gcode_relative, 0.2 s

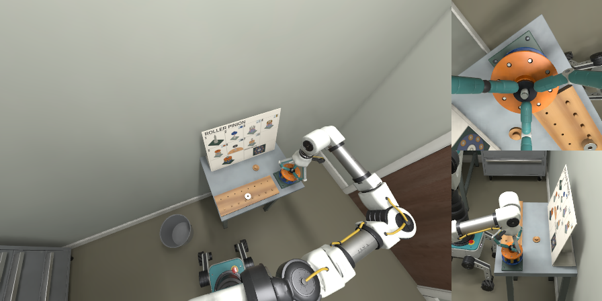R 470 -448 881, -1 0 -100, -55 83 1, 24, tips 0 -19 166, 16 8 167, -17 9 167. Base. Camera 194 -27 1724, 50 -12 -86, -24 -97 -1

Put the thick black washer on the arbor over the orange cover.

G91 G1 X-0.1 Y0.0 Z1.2 A0.0 B0.0 C0.0 S27.5
M100 (thumb) 0.0 -3.1 0.2
M100 (index) 2.0 1.0 0.1
M100 (middle) -2.2 0.9 -0.7
